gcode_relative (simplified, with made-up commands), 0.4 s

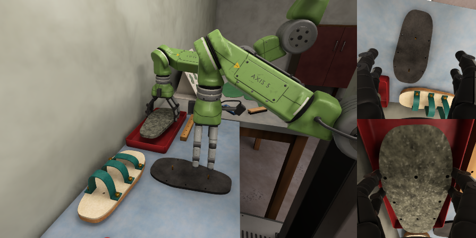R 554 -155 838, 0 5 -100, -100 2 0, 110, tips 18 -64 147, 18 63 147, -18 65 147, -18 -65 147. L 328 130 909, 0 0 -100, -13 99 0, 126, tips 18 74 146, 18 -73 147, -18 -74 147, -18 74 146. Base. Camera 285 569 1224, 23 -85 -47, -96 -27 2

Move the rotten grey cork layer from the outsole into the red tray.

T1 G91 G1 X0.7 Y0.1 Z-30.4 A-0.2 B-0.2 C0.0 S95.6
T2 G91 G1 X82.3 Y26.4 Z14.5 A0.1 B0.0 C22.8 S125.5
